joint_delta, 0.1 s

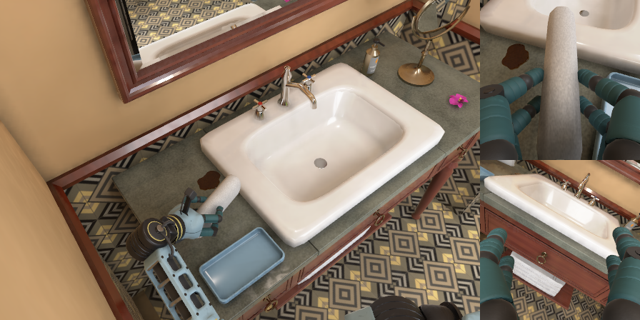R joints 7 58 -17 143 75 -33 55, 412 -54 150, 48 85 -21, 84 -37 40, 112, tips 19 -66 131, 19 66 131, -19 66 131, -19 -66 131. L joints -38 57 71 79 -72 88 -153, 348 624 100, 72 -36 -59, -45 -89 1, 33, tips 18 25 129, 19 -24 130, -19 -25 130, -19 25 130. Torso joints 563. Camera -130 452 919, 62 11 -78, 15 -99 -3

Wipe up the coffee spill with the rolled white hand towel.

R500500500500501500499500 L537566407428482376541485t500480493i500534483m500534484r500464483
